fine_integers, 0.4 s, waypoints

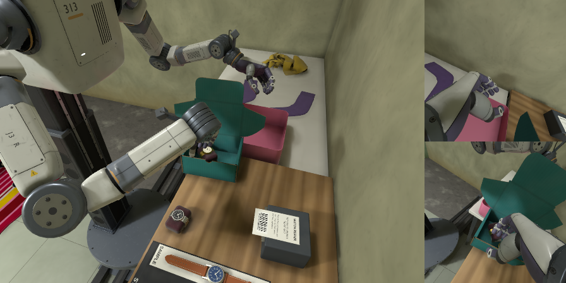R 394 -7 928, -20 -2 -98, -9 100 0, 35, tips 15 22 124, 21 71 125, 4 73 125, -12 73 122, -27 75 109. L 553 259 1023, 47 -67 -58, -82 -57 0, 34, tips 15 -22 124, 21 -71 126, 4 -71 125, -12 -72 122, -27 -73 109. Base. Camera 613 -511 1443, -23 71 -66, 95 31 1
39436,-654,92766,1250,-29349,169,3457,1526,2238,12369,2093,7134,12514,397,7256,12504,-1242,7308,12162,-2722,7468,10939,55308,25879,102337,21876,-11402,11305,3386,1496,-2238,12410,2095,-7133,12553,411,-7115,12543,-1234,-7184,12162,-2708,-7331,10917,0,0,0

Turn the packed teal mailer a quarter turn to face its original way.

39548,-596,91084,1211,-29340,171,2530,1517,2806,12336,2096,6751,12465,398,6907,12454,-1242,6876,12162,-2722,7168,10939,55310,25882,102337,21875,-11401,11304,3399,1507,-2216,12412,2093,-7137,12551,414,-7119,12540,-1231,-7147,12158,-2715,-7344,10917,-1,-20,2
